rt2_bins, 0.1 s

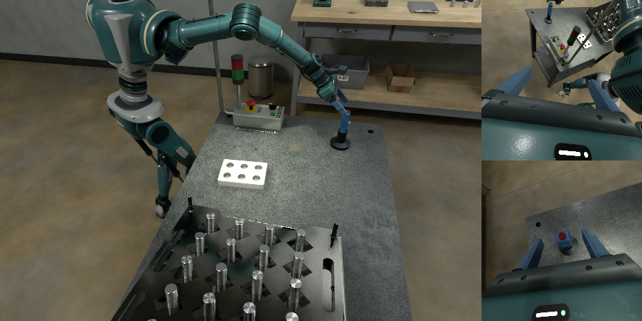R 423 -743 189, 32 -61 -73, -89 -45 -1, 75. L 440 71 488, -20 -77 -61, -98 16 12, 110. Base. Camera -526 -1147 827, 51 53 -68, 69 -72 -5

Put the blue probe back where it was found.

0 123 137 142 128 128 128 70 128 128 128 128 128 128 0 128 128 128
